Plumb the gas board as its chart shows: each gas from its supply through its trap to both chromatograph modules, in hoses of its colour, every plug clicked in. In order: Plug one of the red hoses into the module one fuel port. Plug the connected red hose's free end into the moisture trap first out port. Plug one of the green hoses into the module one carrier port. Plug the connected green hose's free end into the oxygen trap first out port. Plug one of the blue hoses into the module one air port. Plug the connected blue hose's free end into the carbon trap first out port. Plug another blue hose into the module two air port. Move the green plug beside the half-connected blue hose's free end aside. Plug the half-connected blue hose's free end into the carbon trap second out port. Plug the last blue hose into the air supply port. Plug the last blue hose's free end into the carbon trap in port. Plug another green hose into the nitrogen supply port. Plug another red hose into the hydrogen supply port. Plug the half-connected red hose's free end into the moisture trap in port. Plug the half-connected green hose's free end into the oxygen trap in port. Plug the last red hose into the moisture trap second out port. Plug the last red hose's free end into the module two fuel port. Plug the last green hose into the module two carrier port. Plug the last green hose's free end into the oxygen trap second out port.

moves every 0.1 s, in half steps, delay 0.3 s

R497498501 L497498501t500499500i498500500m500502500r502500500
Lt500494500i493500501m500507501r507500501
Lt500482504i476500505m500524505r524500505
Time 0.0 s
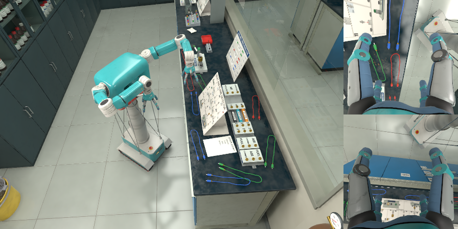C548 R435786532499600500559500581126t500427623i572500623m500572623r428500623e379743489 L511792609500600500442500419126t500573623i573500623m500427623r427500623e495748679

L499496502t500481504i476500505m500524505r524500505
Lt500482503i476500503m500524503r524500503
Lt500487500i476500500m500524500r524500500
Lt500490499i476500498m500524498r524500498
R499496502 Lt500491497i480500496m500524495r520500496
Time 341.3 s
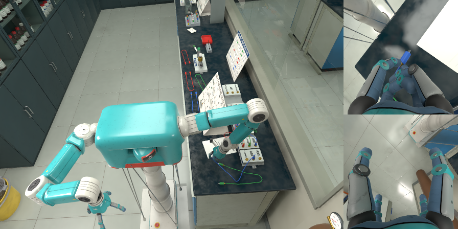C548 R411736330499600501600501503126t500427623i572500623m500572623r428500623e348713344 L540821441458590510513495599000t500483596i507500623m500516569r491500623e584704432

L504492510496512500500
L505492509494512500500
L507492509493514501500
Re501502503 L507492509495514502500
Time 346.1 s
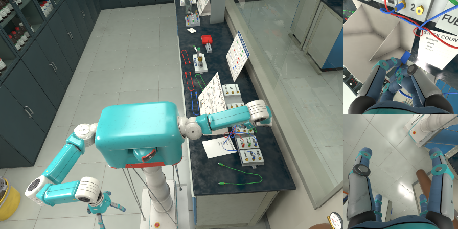C548 R411736330499600501600501503126t500427623i572500623m500572623r428500623e348713344 L592800495446569548558572461000t500483596i508500623m500516569r492500623e586712432

L507558518497502501500e498558525
L503556508e497550523
L501546503
L499536502
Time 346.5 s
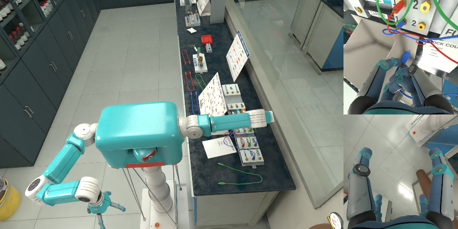C548 R411736330499600501600501503126t500427623i572500623m500572623r428500623e348714344 L595809501446571546554571454000t500483596i508500623m500516569r492500623e587726437

L500528500
hold
hold
L499498502
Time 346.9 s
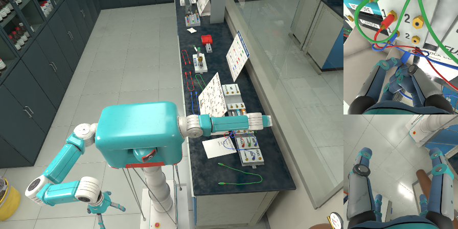C548 R411736330499600501600501503126t500427623i572500623m500572623r428500623e348713344 L596819502446571546554571454000t500483596i508500623m500516569r492500623e586734439

hold
hold
hold
L502500501
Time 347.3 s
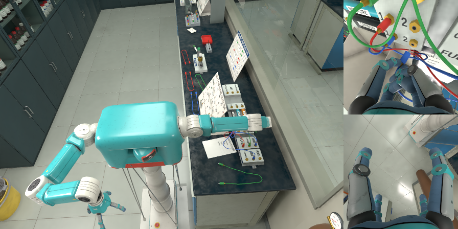C548 R411736330499600501600501503126t500427623i572500623m500572623r428500623e348713344 L596820502446571546554571454000t500483596i508500623m500516569r492500623e586735439

L502504501502500501500
L502508501501500503500
L500508500501500503500
L500510500
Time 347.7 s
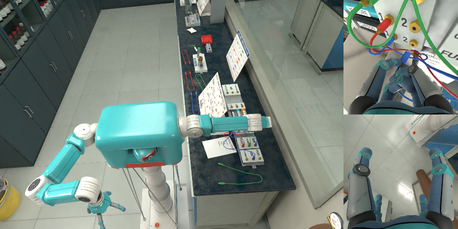C548 R411736330499600501600501503126t500427623i572500623m500572623r428500623e348713344 L596821502446570546554571454000t500483596i508500623m500517568r492500623e586736439

L500512500
L499510502
L502506501
hold
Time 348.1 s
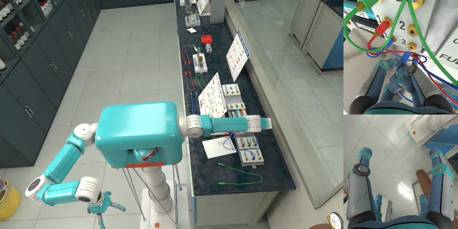C548 R411736330499600501600501503126t500427623i572500623m500572623r428500623e348713344 L596823502445570547553572455000t500483596i508500623m500516569r492500623e585739440

L500502500i499500500r502500501
Li498500500r504500501
Li497500500r505500501
Li495500499r506500499
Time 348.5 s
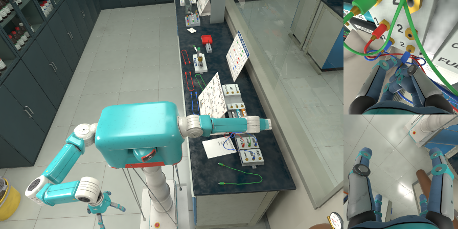C548 R411736330499600501600501503126t500427623i572500623m500572623r428500623e348713344 L596824502445570547553572455000t500483596i508500623m500516569r492500623e585740440

Li494500498r506500498
L500506500i492500496r505500496
L500510500
L501512498
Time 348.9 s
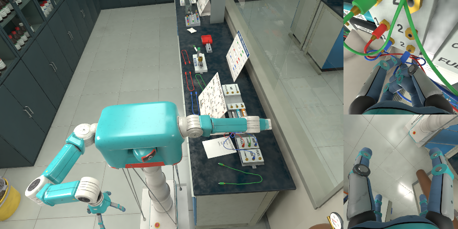C548 R411736330499600501600501503126t500427623i572500623m500572623r428500623e348713344 L596824502445569547553572455000t500483596i509500625m500517568r493500625e585740440

L501514498i499500498r501500498
L501516498i499500498r502500498
L501518498i498500497r504500497
L501520498r505500497
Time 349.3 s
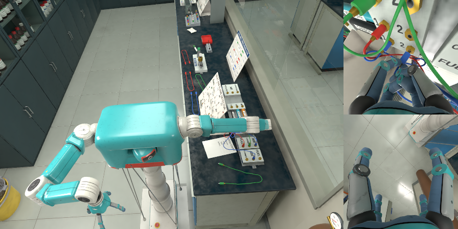C548 R411736330499600501600501503126t500427623i572500623m500572623r428500623e348713344 L596825502445569547553572455000t500483596i507500624m500516569r492500624e585741441

L499522497i494500498r506500498
Li492500498r506500499
L497520497
hold
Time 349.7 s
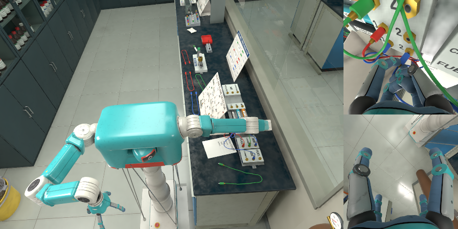C548 R411736330499600501600500503126t500427623i572500623m500572623r428500623e348713344 L597826502445569547553572455000t500483596i510500623m500517568r493500622e584743441

hold
hold
L494522498
L493522497
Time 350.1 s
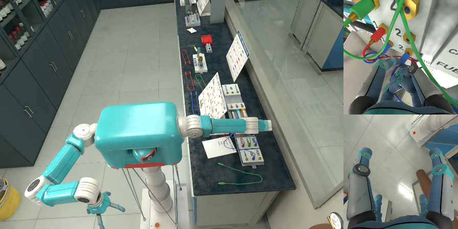C548 R411736330499600501600500503126t500427623i572500623m500572623r428500623e348713344 L597826502445569548553572456000t500483596i509500624m500516569r493500623e584743441

L492522494
L492524494
L492524494
hold
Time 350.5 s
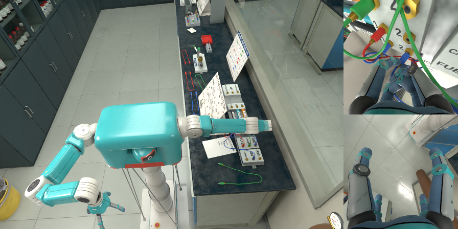C548 R411736330499600501600500503126t500427623i572500623m500572623r428500623e348713344 L597826502446569548553572456000t500483596i510500624m500516569r493500623e584743441

Li496500499r501500500
Li495500498r501500499
Li493500498r502500499
Li491500497r503500498
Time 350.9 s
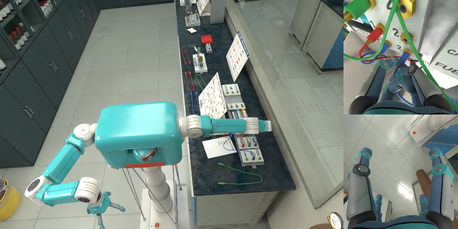C548 R411736330499600501600501503126t500427623i572500623m500572623r428500623e348713344 L597827501445569548553572456000t500483596i509500624m500517568r493500624e584743441

L494508498i490500497r505500498
L493500497i489500496r506500497
L493496497
L494494498i499500498r503500500
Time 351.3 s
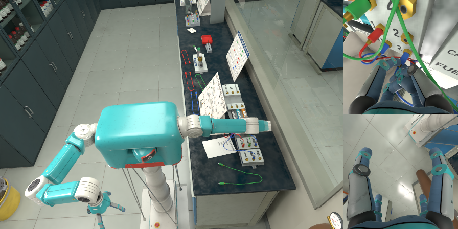C548 R411736330499600501600501503126t500427623i572500623m500572623r428500623e348713344 L597827501446569547553572455000t500483596i508500624m500516569r492500623e585742440

L494494498i501500498r504500499
Li503500498r504500499
Li499500497
Li495500496
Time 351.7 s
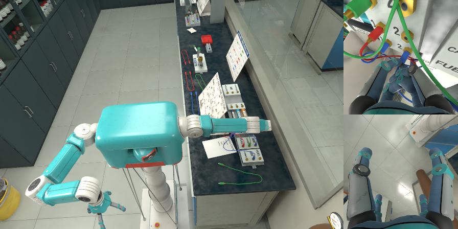C548 R411736330499600501600501503126t500427623i572500623m500572623r428500623e348713344 L596826501446570547553572455000t500483596i508500625m500516569r493500624e585740440

Li491500496r501500499
Li500500501r497500500
Li510500499r490500500
Li510500500r490500500
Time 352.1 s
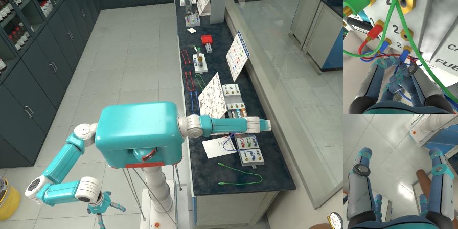C548 R411736330499600501600501503126t500427623i572500623m500572623r428500623e348713344 L596826501445570547553572455000t500483596i510500622m500517568r495500623e585740440

Li510500499r490500500
Li508500500r491500500
Li504500501r495500500
Li501500501
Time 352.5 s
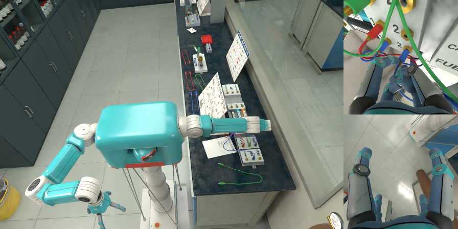C548 R411736330499600501600501503126t500427623i572500623m500572623r428500623e348713344 L596826501445570547553572455000t500483596i516500622m500516569r487500623e585740440

Li499500501
hold
hold
L512482492
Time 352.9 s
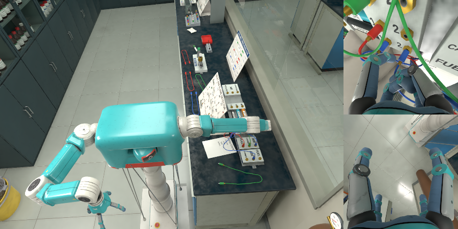C548 R411736330499600501600501503126t500427623i572500623m500572623r428500623e348713344 L596826501445570547553572455000t500483596i521500623m500517568r481500623e585740440

L525464482
L532452475498506504500
L531450472494514508500
L525454471489528517500
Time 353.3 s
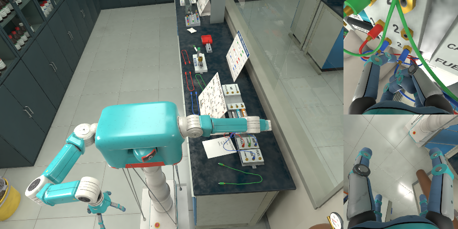C548 R411736330499600501600501503126t500427623i572500623m500572623r428500623e348713344 L598823500445570547553572455000t500483596i520500623m500517568r481500623e586738439

L519460471483544525500
L514460467479550530500
L510456461480550533500
L507454457481550535500
